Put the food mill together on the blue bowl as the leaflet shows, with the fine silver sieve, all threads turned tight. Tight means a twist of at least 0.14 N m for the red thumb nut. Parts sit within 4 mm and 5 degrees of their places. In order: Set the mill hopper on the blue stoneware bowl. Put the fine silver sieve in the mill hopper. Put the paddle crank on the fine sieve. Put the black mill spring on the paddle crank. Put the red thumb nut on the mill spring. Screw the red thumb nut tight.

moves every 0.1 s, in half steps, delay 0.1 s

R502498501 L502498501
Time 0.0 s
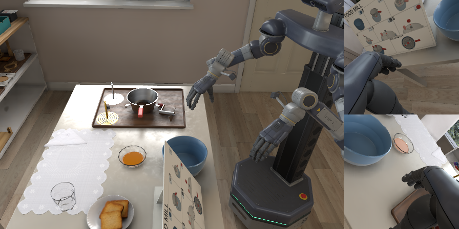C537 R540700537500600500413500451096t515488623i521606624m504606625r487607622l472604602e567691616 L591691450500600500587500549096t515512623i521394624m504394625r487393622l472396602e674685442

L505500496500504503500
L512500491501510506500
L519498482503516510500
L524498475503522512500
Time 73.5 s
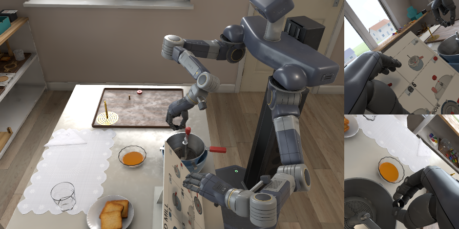C537 R511695487500600500400500501010t515534624i524558625m506559625r490543556l478541551e506639558 L529692403472586542570548447096t515512623i521394624m504394625r487393622l472396602e607691416

R530500473
R520498483
R510498493
hold
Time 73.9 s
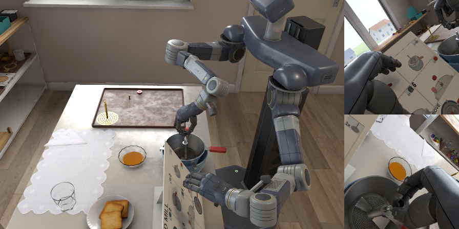C537 R518695479500600500400500501010t515534624i524558625m506559625r490543556l478541551e509640548 L529691403472586542570548447096t515512623i521394624m504394625r487393622l472396602e607690416

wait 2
R502498501
R502502501
R502508504
R502512504499500502500
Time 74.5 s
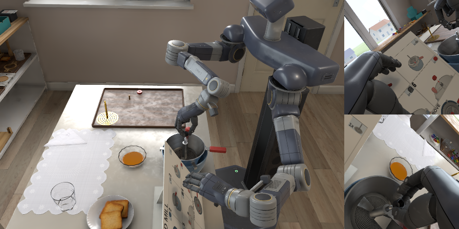C537 R518696479500600500400500501010t515534624i524558625m506559625r490543556l478541551e509640548 L529691403472586542570548447096t515512623i521394624m504394625r487393622l472396602e607691416

R502512504
R502510504
hold
R500502503t500510497i498493498m500494497l500501500
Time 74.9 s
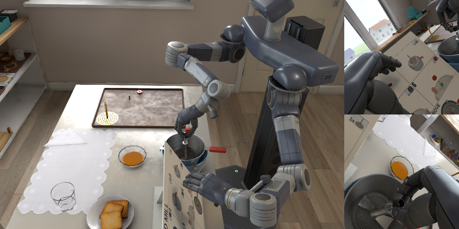C537 R519698479500600500400500501010t515534624i524558625m506559625r490543556l478541551e509642548 L529691403472586542570548447096t515512623i521394624m504394625r487393622l472396602e607690416

R502506501
R502508501
R502508504
R502510504
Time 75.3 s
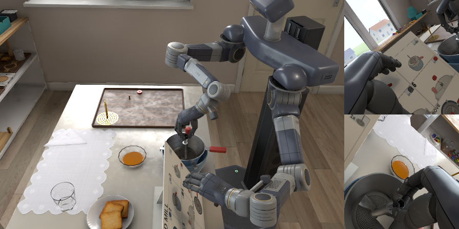C537 R519700479500600500400500501010t515533624i523558625m506558625r490543556l478542551e509642548 L529691403472586542570548447096t515512623i521394624m504394625r487393622l472396602e607690416

R500512503
R502514501
R502516501
R502514504
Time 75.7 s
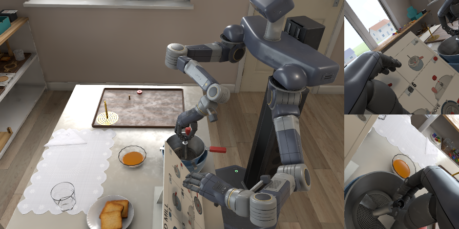C537 R519703479500600499400500501010t515533624i523558625m506558625r490543556l478542551e509644548 L529691403472586542570548447096t515512623i521394624m504394625r487393622l472396602e607690416

R502516504e500500500
R502518504e501500498
R503516502i499495498m501496499e500506500
R503512502e501510496
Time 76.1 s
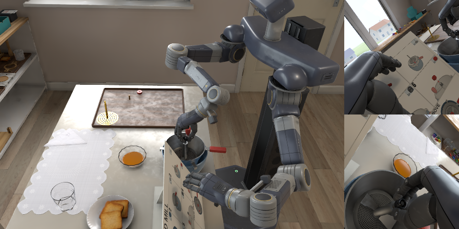C537 R518705479499600499400499501009t514533624i523557625m506557624r490543556l478542551e509644548 L529692403472586542570548447096t515512623i521394624m504394625r487393622l472396602e607691416

hold
hold
hold
hold
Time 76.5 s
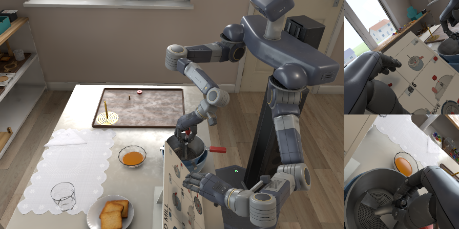C537 R519706479500600500400500501010t515533624i523558625m507558625r490543556l478542551e509645547 L529692403472586542570548447096t515512623i521394624m504394625r487393622l472396602e607690416

hold
hold
R502496504
hold
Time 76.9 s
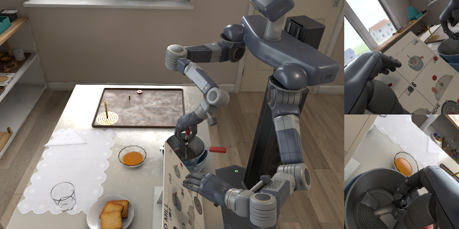C537 R519706479500600500400500501010t515533624i523558625m507558625r490543556l478542551e509645547 L529691403472586542570548447096t515512623i521394624m504394625r487393622l472396602e607690416

hold
hold
Rt501506499i499497499m500498499
Rt500501500i500499500m500499500
Rt500498500i500501500m500501500
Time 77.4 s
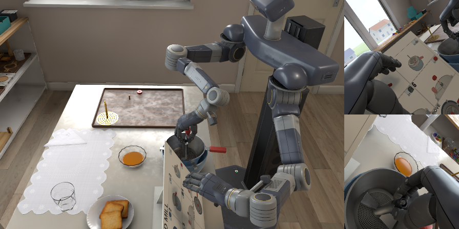C537 R519706479500600500400500501010t515533624i524559625m507559625r490543556l478542551e509645547 L529691403472586542570548447096t515512623i521394624m504394625r487393622l472396602e607690416

Rt500497500i500503500m500503500
R500500503t500496500i500504500m500504500
Rt500492500i500509500m500509500r500499502l500499501
Rt500494500i500508500m500508500r500497503l501498505
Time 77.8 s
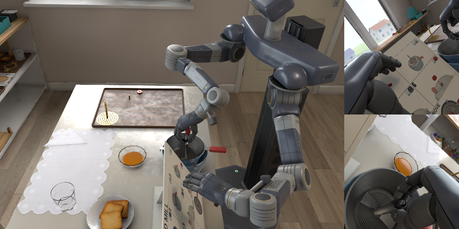C537 R519706479500600500400500500018t515529624i524562626m507562625r490543556l478542551e509645547 L529691403472586542570548447096t515512623i521394624m504394625r487393622l472396602e607690416

Rr500498506l500499503
Rr500499504l501498505
Rr500500503l501499504
Rr500500502
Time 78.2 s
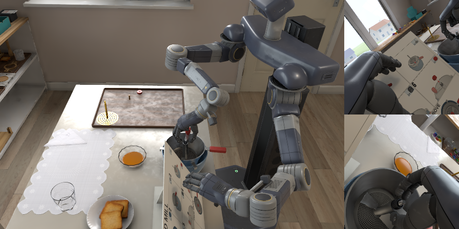C537 R519706479500600500400500501030t515524624i524569626m507569625r490540561l478540556e509645548 L529691403472586542570548447096t515512623i521394624m504394625r487393622l472396602e607690416

Rr500500502
Rr500500502l500500502
Rr500500502
Rr500500502
Rt500493500i500507500m499507500
Rr500500501
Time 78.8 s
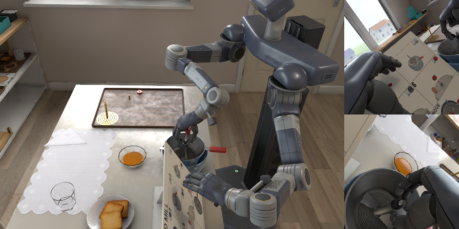C537 R519706479500600500400500501030t515524624i524570626m507570625r490540565l478539560e509645547 L529691403472586542570548447096t515512623i521394624m504394625r487393622l472396602e607690416

Ri500506500
hold
hold
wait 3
R502486504
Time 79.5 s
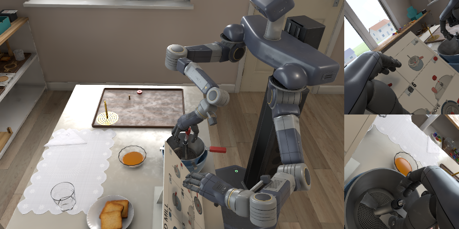C537 R519706479500600500400500501044t514517624i524577626m506576625r490540566l479539560e509645547 L529691403472586542570548447096t515512623i521394624m504394625r487393622l472396602e607690416

R503468502
R500450507
R495438516500498500500e498456519
R486446539500494500500e493442542
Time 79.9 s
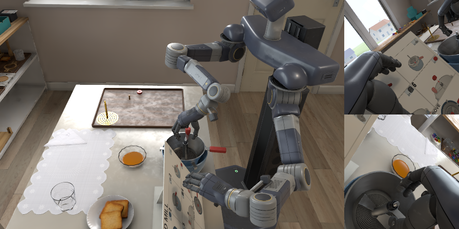C537 R519700480500600499400500501044t514517624i524577626m506576625r490540566l479539560e509643548 L529691403472586542570548447096t515512623i521394624m504394625r487393622l472396602e607690416

R473472572500490500500e481452581
R463492595500488500500e475476606
R460498600500488500500e479492617
R461498598500488500500e490496620
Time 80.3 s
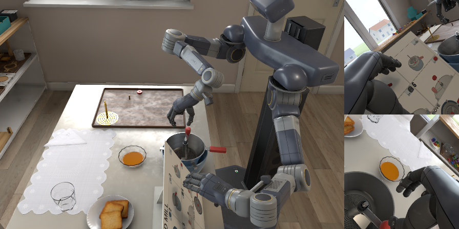C537 R513693493500600499400500494044t514517624i524577626m506576625r490540566l479539560e505633565 L529691403472586542570548447096t515512623i521394624m504394625r487393622l472396602e607690416

R462498597500488500500e500504623
R463498595500488500500e509516627
R462498597500488500500e524516628
R461498598500488500500e539512632
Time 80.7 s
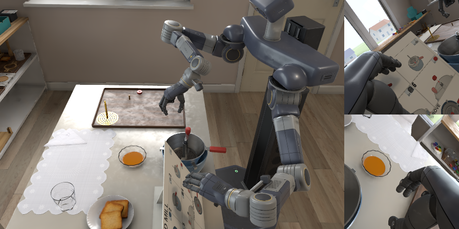C537 R504693515500600499401500485044t514517624i524577626m506576625r490540566l479539560e504634593 L529691403472586542570548447096t515512623i521394624m504394625r487393622l472396602e607691416

R460498600500488500500e554514631
R461498598500488500500e567516621
R461498598502488501500e577516611
R461498598500488500500e585522599
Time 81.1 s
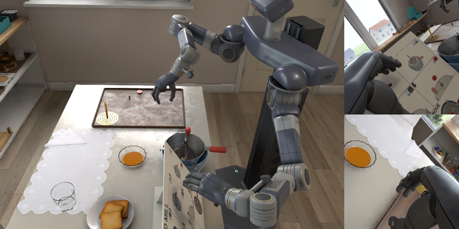C537 R495692536500600499403500475044t514517624i524577626m506576625r490540566l479539560e516637622 L529691403472586542570548447096t515512623i521394624m504394625r487393622l472396602e607691416

R461500598500488500500e589524587
R461500598500488500500e590520573
R461500598500488500500
R461504598502486501500
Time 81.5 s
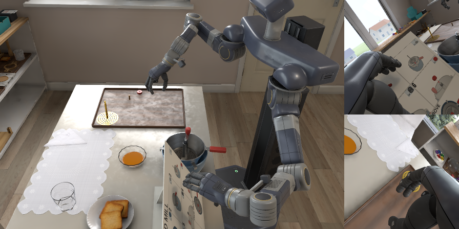C537 R486692557500600499406500466044t514517624i524577626m506576625r490540566l479539560e536641642 L529691403472586542570548447096t515512623i521394624m504394625r487393622l472396602e607690416

R461510596502484501500
R462518594500482500500e556534525 Le500500500
R463524595500480500500e547532518
R465530594502478501500
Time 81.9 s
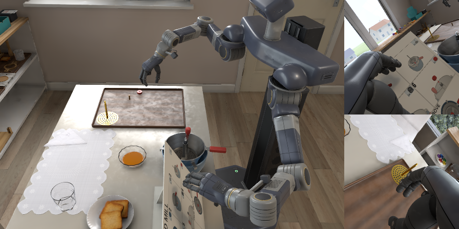C537 R477695578500600499410500456044t514517624i524577626m506576625r490540566l479539560e551649650 L529691403472586542570548447096t515512623i521394624m504394625r487393622l472396602e607690416

R465536589502476501500
R465544586502474501500
R466550585502474501500e499544494
R468554579502472501500e486540489
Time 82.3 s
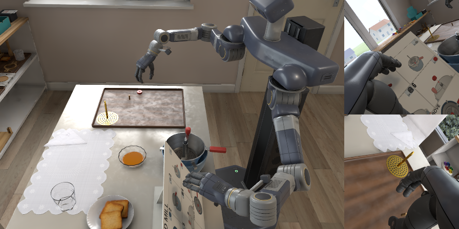C537 R469703598500600499420500441044t514517624i524577626m506576625r490540566l479539560e557659652 L529691403472586541570548447096t515512623i521394624m504394625r487393622l472396602e607691416

R471560576502470501500e476540485
R474564571502472501500e470536483
R476562565502472501500
R479558554502474501500
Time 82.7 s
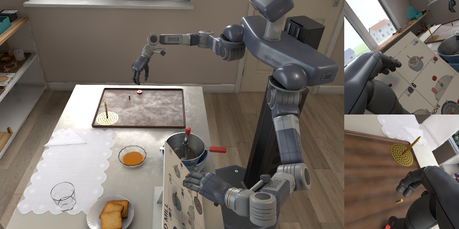C537 R462716615500600499434499425044t514517624i524577626m506576625r490540566l479539560e553668649 L529691403472587541570548447096t515512623i521394624m504394625r487393622l472396602e607690416

R483550542502480501500
R489536532502484501500
R493524522502488501500
R496514515
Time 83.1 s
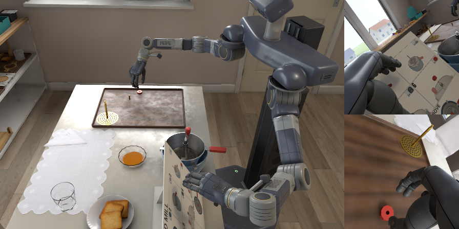C537 R458727625500600499447499415044t514517624i524577626m506576625r490540566l479539560e545673644 L529691403472587541570548447096t515512623i521394624m504394625r487393622l472396602e607690416

R498506506500498500500
hold
hold
hold
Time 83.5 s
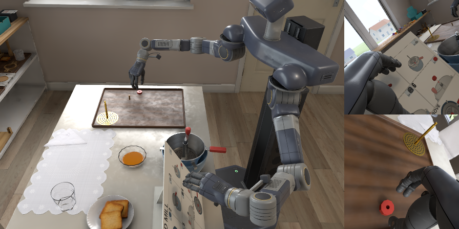C537 R457730626500600499450499414044t514517624i524577626m506576625r490540566l479539560e543673643 L529691403472587541570548447096t515512623i521394624m504394625r487393622l472396602e607690416

hold
hold
R503498500
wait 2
R503508500
R504520498503500500500
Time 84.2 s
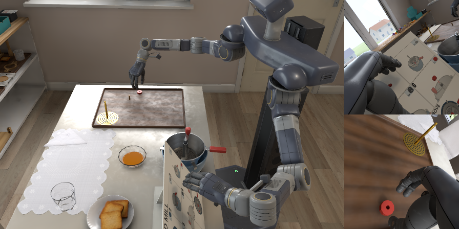C537 R457730626500600499449499414044t514517624i524577626m506576625r490540566l479539560e543673643 L529691403472587541570548447096t515512623i521394624m504394625r487393622l472396602e607690416

R502530497
R502534497e495510494
R503532500
R503526500
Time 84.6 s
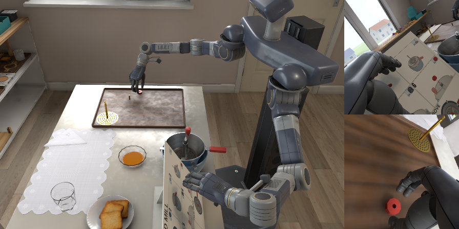C537 R457736626500600501450501414044t514517624i524577626m506576625r490540566l479539560e543676642 L529691403472587541570548447096t515512623i521394624m504394625r487393622l472396602e607690416

R502520501
R500514500
hold
R503500500
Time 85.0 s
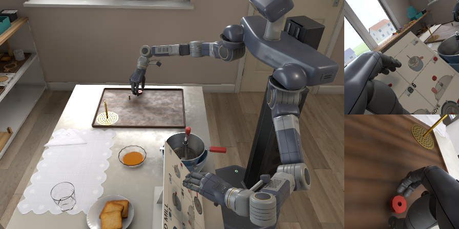C537 R457741626500600501449501414044t514517624i524577626m506576625r490540566l479539560e542678641 L529691403472587541570548447096t515512623i521394624m504394625r487393622l472396602e607690416

hold
hold
Rt501505500i500495500m500496500
Rt501506500
Ri500494500m500496500
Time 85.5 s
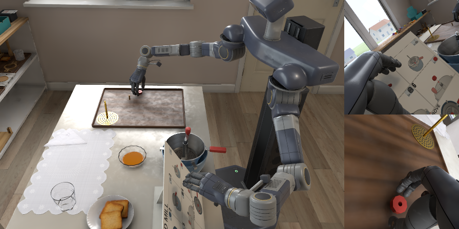C537 R457741626500600501449501414043t515518624i524576626m506576625r490540566l479539560e542678641 L529691403472587541570548447096t515512623i521394624m504394625r487393622l472396602e607690416

Rt500505500i500494500m500496500
Rt500504500i500494500m500496500
Rt500504500i500494500m500496500
Rt500504500i500494500m500496500
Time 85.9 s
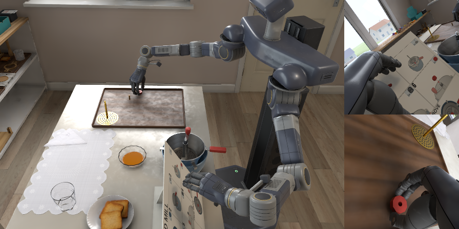C537 R457741626500600501449501414029t515525624i524568626m506570625r490540566l479539560e542678641 L529691403472587541570548447096t515512623i521394624m504394625r487393622l472396602e607690416

Rt500499500i500499500m500496500
Rm500495500
Rt500506499i499496499m500499500
Rt501514497i499492498m500498499r500500498l500500498
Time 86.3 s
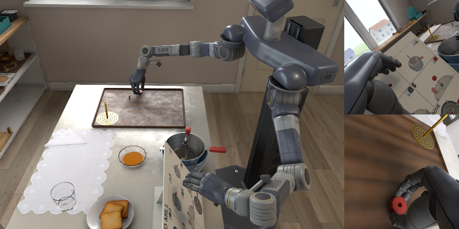C537 R457741626500600501449501414027t515524625i524566626m506566625r490540566l479539560e542678641 L529691403472587541570548447096t515512623i521394624m504394625r487393622l472396602e607690416

Rt501516496i499492498m500497498r500500497l501500497
R501496498
R501478498i499492498m500494498r500500497l501501497
R502456497500498500500i499491498r500500497
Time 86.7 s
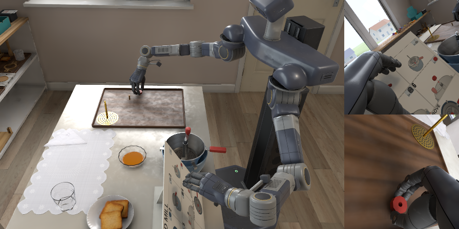C537 R457741626500600501449501414024t515527624i524565626m506567625r490540563l479539557e542678641 L529691403472587541570548447096t515512623i521394624m504394625r487393622l472396602e607690416

R508438486500490500500t501514497l500500498e500470513
R514428475500482500500r500500497l500500498e498464513
R519424462500472500500t502515496i498491497l500500498e494466508
R522424451498466499500r500501497l500501498e489470502
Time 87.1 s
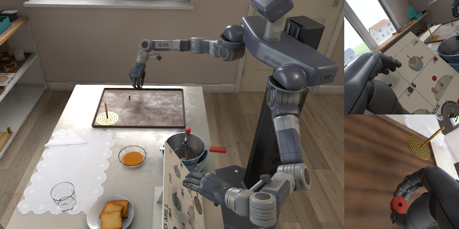C537 R459728623500600501456501410024t514527624i525564626m506567625r490540560l479540555e543672643 L529691403472587541570548447096t515512623i521394624m504394625r487393622l472396602e607691416

R522426447498464499500t503516496i498491497m500493498l500501498e486468499
R524426445500464500500t503518495i498490497m500492497l500501498e481466498
R526428439500464500500r500501499e476468495
R531432433498464499500l500501499e478470493
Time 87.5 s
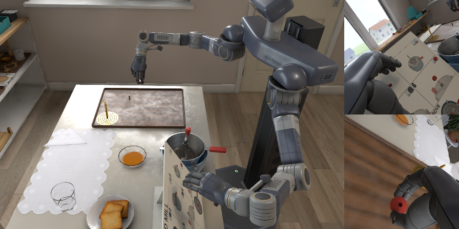C537 R463712611500600501481501402023t515527624i524564626m506566625r490541557l478541552e540665644 L529691403472587541570548447096t515512623i521394624m504394625r487393622l472396602e607690416

R534440425498464499500r499501499e477476490
R536448419498466499500e478480489
R536458412500470500500e475482486
R539466409500472500500r500502499e475490484
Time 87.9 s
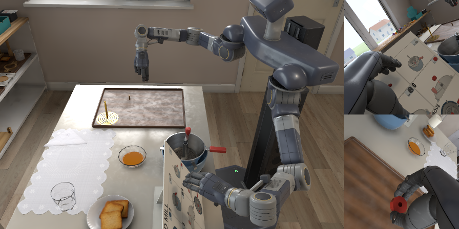C537 R470698595500600500509500400023t515527624i524564626m506566625r490542556l478542551e536659642 L529691403472587541570548447096t515512623i521394624m504394625r487393622l472396602e607690416

R541476406498474499500e468494479
R541482406498476499500e471498478
R541486406498480499500e468500473
R542490404498482499500e466496472
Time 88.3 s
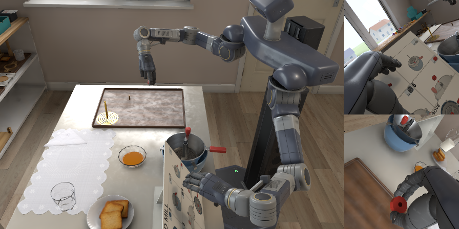C537 R479693574500600501529501404023t515527624i524564626m506566625r490543556l478542551e530657638 L529691403472587541570548447096t515512623i521394624m504394625r487393622l472396602e607690416

R542498404500482500500e462498467
R541498406500482500500e458502459
R541498406497484500500e458502453
R542500404497484500500e459498452
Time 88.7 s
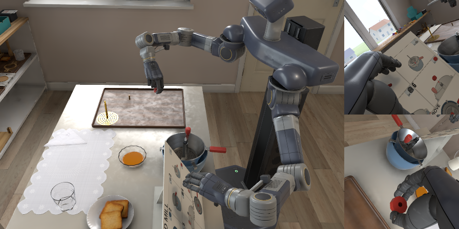C537 R488692552500600501542501409023t515527624i524564626m506566625r490543556l478542551e522657631 L529691403472586541570548447096t515512623i521394624m504394625r487393622l472396602e607690416

R542500404500484500500e455496441
R542500404500484500500e455498434
R541500406498484499500e459494432
R541500406497484500500e461494423
